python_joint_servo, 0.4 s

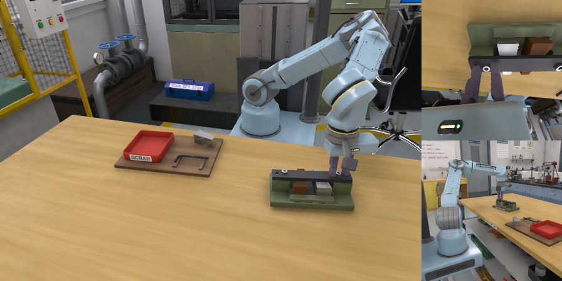R joints -73 53 -78 92 25 94 117, 517 274 80, 1 1 -100, 39 -92 0, 19. Torso joints 364. Camera 1150 225 549, -78 -32 -53, -34 94 -7
arm.servo_j([-1.274, 0.931, -1.360, 1.602, 0.439, 1.645, 2.046])
arm.gripper.move(0.019)
torso.move(0.364)

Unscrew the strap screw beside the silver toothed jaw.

arm.servo_j([-1.241, 0.858, -1.233, 1.586, 0.374, 1.551, 1.747])
arm.gripper.move(0.000)
